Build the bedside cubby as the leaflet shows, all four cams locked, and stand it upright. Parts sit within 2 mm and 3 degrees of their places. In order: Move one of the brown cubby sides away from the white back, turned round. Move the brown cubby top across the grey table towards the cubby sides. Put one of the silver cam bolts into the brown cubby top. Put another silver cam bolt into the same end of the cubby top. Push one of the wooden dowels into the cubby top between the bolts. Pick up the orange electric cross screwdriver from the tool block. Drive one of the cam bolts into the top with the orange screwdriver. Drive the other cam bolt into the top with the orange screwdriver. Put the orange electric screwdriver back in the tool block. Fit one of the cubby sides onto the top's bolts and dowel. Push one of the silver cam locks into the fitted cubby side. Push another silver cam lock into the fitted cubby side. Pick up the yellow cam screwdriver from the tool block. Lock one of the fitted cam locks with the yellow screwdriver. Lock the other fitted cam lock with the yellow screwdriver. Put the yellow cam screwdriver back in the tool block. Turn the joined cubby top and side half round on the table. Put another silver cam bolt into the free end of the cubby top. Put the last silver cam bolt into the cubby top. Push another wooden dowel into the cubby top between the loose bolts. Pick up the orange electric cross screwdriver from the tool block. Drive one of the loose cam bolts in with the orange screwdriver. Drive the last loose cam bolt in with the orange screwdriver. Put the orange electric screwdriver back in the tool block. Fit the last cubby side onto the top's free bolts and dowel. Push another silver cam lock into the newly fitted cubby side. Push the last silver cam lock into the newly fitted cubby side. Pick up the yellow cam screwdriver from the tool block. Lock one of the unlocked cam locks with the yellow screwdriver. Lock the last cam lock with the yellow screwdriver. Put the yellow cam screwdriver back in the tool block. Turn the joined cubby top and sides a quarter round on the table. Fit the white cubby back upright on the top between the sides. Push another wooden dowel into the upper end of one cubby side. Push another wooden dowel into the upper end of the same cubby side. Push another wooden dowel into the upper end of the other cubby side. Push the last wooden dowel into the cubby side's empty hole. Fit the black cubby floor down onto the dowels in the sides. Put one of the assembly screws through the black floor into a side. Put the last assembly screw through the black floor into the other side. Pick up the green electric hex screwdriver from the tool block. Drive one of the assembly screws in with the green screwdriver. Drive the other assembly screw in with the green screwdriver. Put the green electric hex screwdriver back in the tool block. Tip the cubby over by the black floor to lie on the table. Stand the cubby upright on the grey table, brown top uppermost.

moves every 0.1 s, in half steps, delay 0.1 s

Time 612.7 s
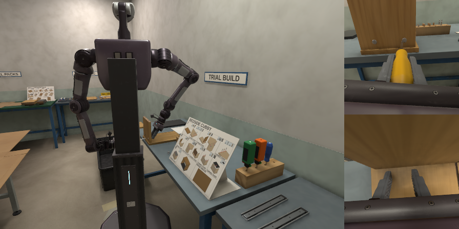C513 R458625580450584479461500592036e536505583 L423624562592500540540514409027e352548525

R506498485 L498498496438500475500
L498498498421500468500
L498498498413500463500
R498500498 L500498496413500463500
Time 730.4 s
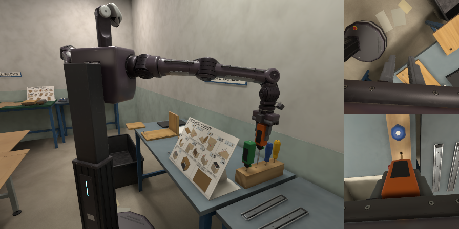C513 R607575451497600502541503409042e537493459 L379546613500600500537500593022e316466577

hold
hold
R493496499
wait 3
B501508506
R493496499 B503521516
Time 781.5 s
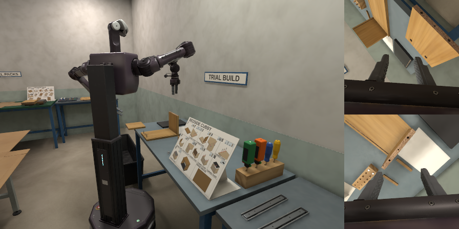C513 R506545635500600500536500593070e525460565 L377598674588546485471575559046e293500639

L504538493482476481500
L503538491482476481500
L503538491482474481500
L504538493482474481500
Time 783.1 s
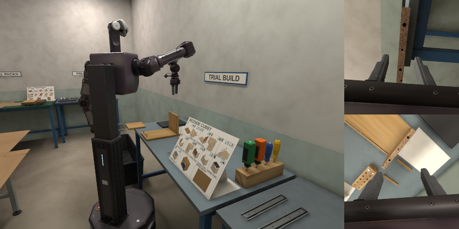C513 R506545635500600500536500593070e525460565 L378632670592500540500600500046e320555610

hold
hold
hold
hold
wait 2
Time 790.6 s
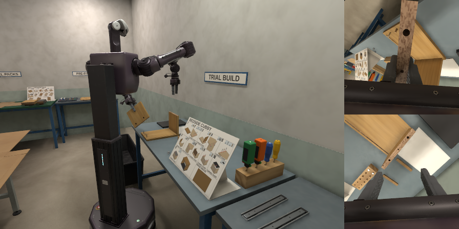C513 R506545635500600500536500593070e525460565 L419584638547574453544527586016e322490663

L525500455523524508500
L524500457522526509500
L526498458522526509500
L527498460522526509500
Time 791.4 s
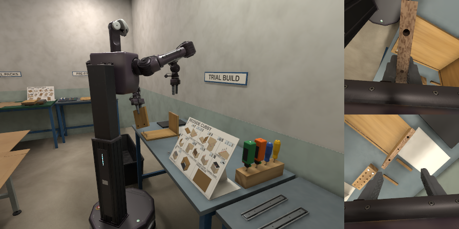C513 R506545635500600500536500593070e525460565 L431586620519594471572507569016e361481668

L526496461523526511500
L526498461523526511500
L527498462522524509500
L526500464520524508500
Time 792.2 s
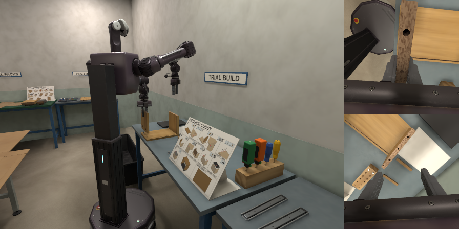C513 R506545635500600500536500593070e525460565 L443588605499600499592501540016e400477650

hold
hold
hold
hold
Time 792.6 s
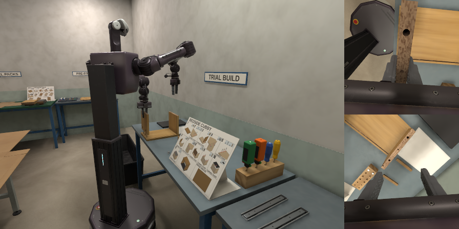C513 R506545635500600500536500593070e525459565 L443590605499600499592501540016e401479650

hold
hold
L496498499
hold
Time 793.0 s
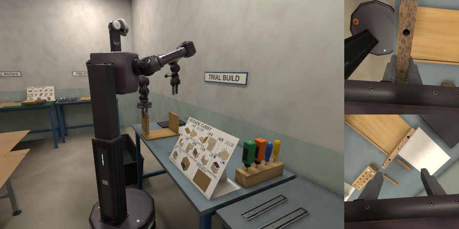C513 R506545635500600500536500593070e525460565 L443589604499600499592501540016e401479650

L496498499501500501500
hold
hold
L497502500e496512504
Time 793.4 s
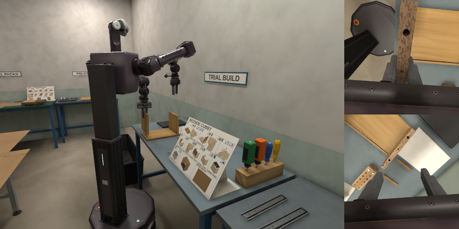C513 R506545635500600500536500593070e525460565 L442590604499600499592501540016e401479650

L497508503e495522506
L497510503e493522510
L497508500e495520509
L499510499e497522503
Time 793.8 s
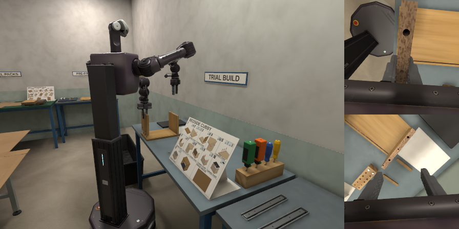C513 R506545635500600500536500593070e525459565 L443592605499600499592501540016e400484651

L497510497e497524503
L497506497e496524507
L496508499500500500500e496522504
L496512499499500499500e492524506
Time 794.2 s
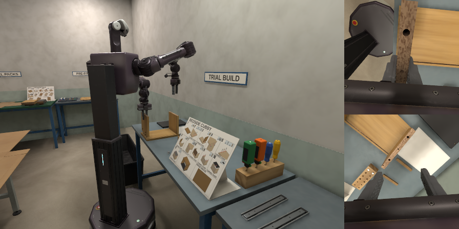C513 R506545635500600500536500593070e525460565 L443594605499600500592501540016e400488652

L496510499e493522504
L496508499
L496506499500500500500
hold
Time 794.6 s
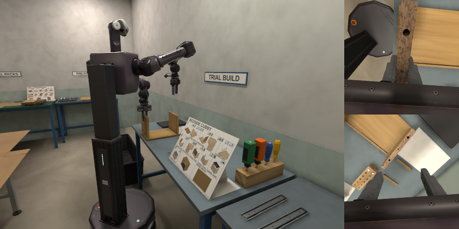C513 R506545635500600500536500593070e525460565 L442596605500600500592500540016e398492653

hold
L496510499e496518502
L496516499e497524500
L496522499e497526500
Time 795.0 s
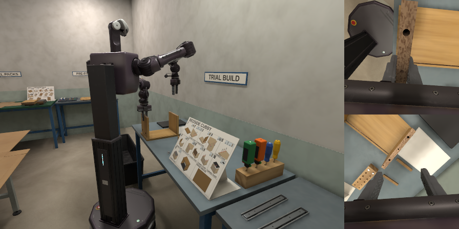C513 R506545635500600500536500593070e525460565 L442596605500600500592500540016e398493653

L496524499e493532502
L496526499e494528500
L496530499e500518497
L496534499
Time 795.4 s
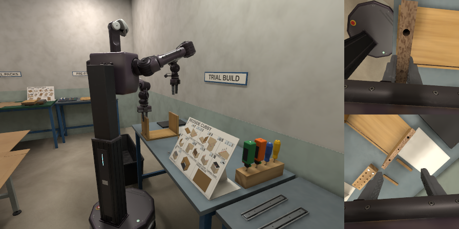C513 R506545635500600500536500593070e525460565 L442598605500600500592500540016e397497653

L496536499
hold
L496532499
hold
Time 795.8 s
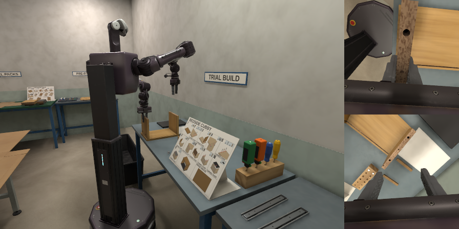C513 R506545635500600500536500593070e525460565 L442599605500600500592500540016e397498653

hold
L496514499
L496502499500500500520
L496498499
hold
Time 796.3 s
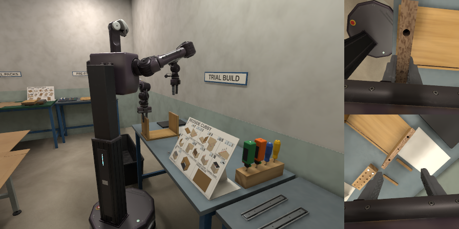C513 R506545635500600500536500593070e525460565 L442599605500600500592500540016e397498653

hold
hold
hold
L497498500
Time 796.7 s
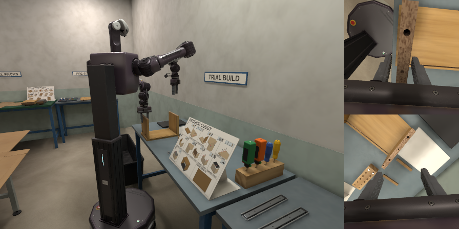C513 R506545635500600500536500593070e525460565 L442599605500600500592500540036e397498653

L499486499
L499472499
L499454499
L496444499
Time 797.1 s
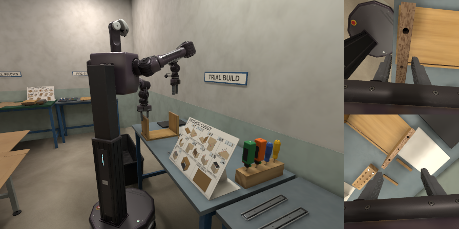C513 R506545635500600500536500593070e525460565 L442595605500600500592500540036e397496653

L496450499
L499466499
L499482499
hold
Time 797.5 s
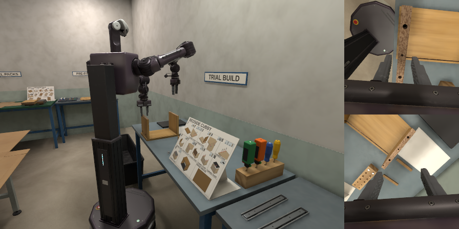C513 R506545635500600500536500593070e525460565 L442586605500600500592500540036e396491655

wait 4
L496500499
hold
hold
hold
L483492515500496500500e483488512
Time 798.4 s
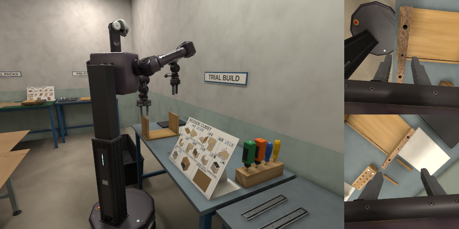C513 R506545635500600500536500593070e525460565 L442585605500600500592500540036e395491655

L467482532500490500500e464466524
L451472553500484500500e444450533
L437466567500482500500e418454541
L432462573500480500500e401466541
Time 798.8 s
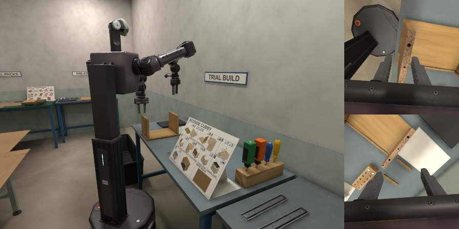C513 R506545635500600500536500593070e525459565 L435581614500600500588500548036e388484659

L433462571500480500500e396472534
L433462571500480500500e403456519
L433464571500480500500e404444506
L436464571500480500500e397456502
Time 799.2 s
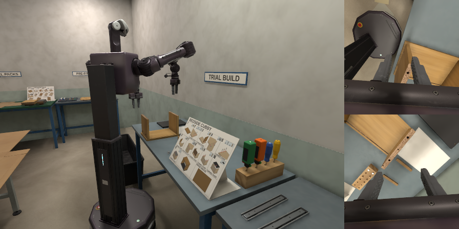C513 R506545635500600500536500593070e525460565 L420573631500600500579500561036e366476667

L433462571500480500500e395474495
L433462571501480501500e399484491
L432464573501478501500e403486483
L433464571500478500500e409482475
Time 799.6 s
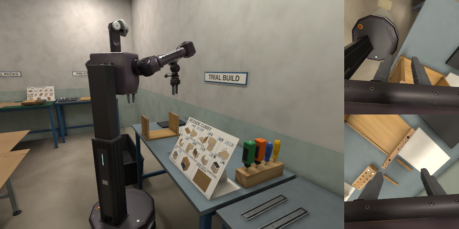C513 R506545635500600500536500593070e525460565 L406565647500600500569500573036e342468666

L434462573500480500500e421472467
L434462573501480501500e432478467
L434462573501480501500e437490468
L434464573500480500500e444496469
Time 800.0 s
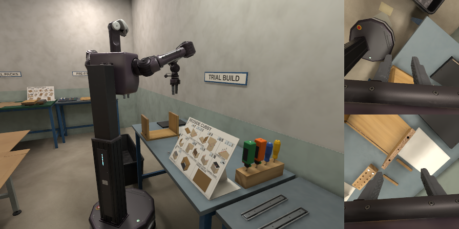C513 R506545635500600500536500593070e525460565 L391556663501600500556500583036e323464659

L433464571500480500500
L433464571501480501500
L437464570501480501500e478486479
L449470554501484501500e491480483
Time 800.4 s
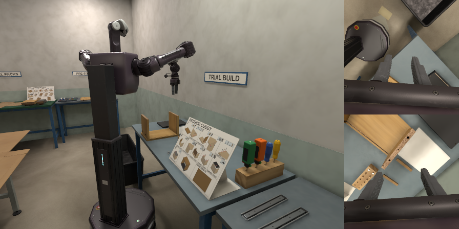C513 R506545635500600500536500593070e525460565 L377549680501600500543500590036e311464652

L464478538501488501500e497490492
L481488518
hold
hold
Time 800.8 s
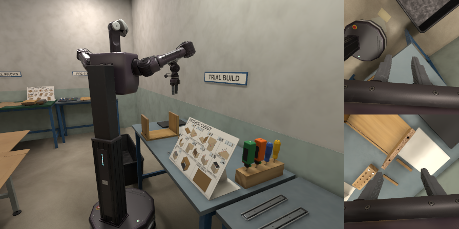C513 R506545635500600500536500593070e525460565 L370545687500600500536500593036e308461649

L500500497
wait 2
L500498497
L501498499
hold
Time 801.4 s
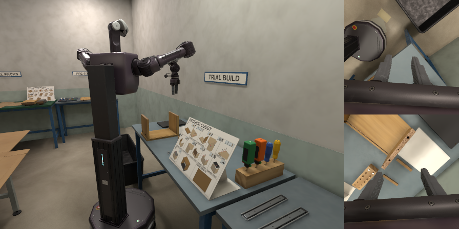C513 R506545635500600500536500593070e525460565 L370545687500600500536500593036e308461649

hold
hold
B498502498
B493508491
B486516481
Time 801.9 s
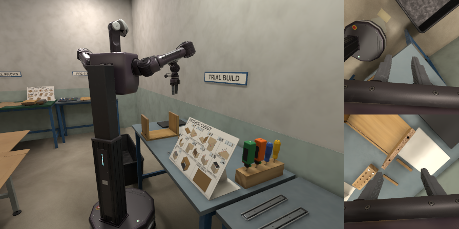C513 R506545635500600500536500593070e525460564 L371545687500600500536500593036e308461649

L493498493 B478524471
B471531463
B466537456
B463542450
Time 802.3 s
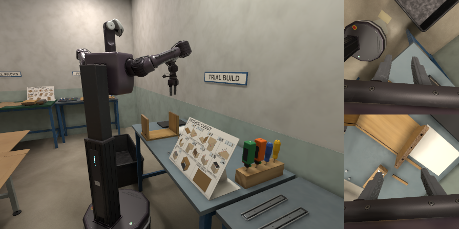C513 R500545621500600500544500590070e513460549 L370545684500600500544500590036e303462651

B460546445
B458548442
B457549441
B458548442
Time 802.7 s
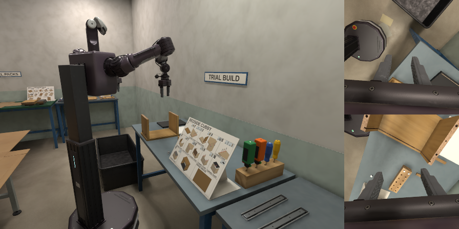C513 R483545594500600500558500582070e485460522 L365545679500600500558500581036e295461657

B460546445
B463543449
B467537455
B471531462
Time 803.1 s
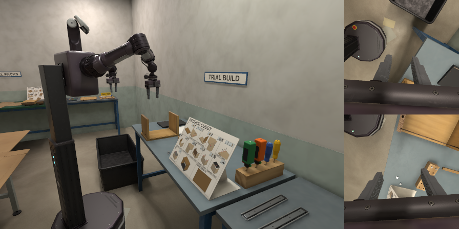C513 R459545568500600500572500569070e444460496 L359545673500600500572499569036e287461666

B477524470
B485517479
B492509489
hold
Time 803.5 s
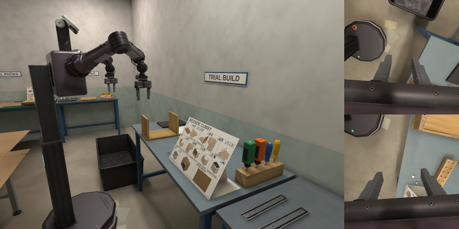C513 R448545559500600500577500563070e431460489 L357545672501600500578500563036e285461669

hold
hold
hold
hold
